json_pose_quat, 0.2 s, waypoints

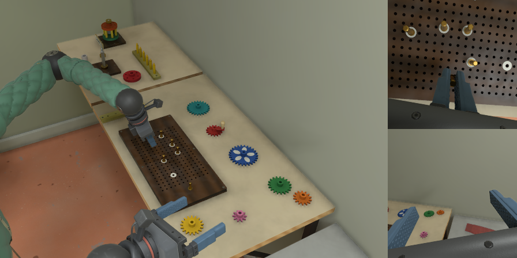R 652 -359 425, 93 37 -7, 37 -90 25, 110. L 676 248 88, 32 3 -95, 7 -100 -1, 9. Base. Camera 475 -867 1121, 23 72 -65, 95 -30 1
{"right": {"position": [0.652, -0.359, 0.425], "rotation": [0.043, -0.697, -0.225, -0.680], "gripper": 0.110}, "left": {"position": [0.676, 0.248, 0.088], "rotation": [0.009, -0.987, -0.032, -0.160], "gripper": 0.009}, "base": [0.000, 0.000, 0.000]}

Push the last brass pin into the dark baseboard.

{"right": {"position": [0.651, -0.360, 0.425]}, "left": {"position": [0.698, 0.195, 0.089], "rotation": [-0.002, -0.987, 0.007, -0.163], "gripper": 0.000}}
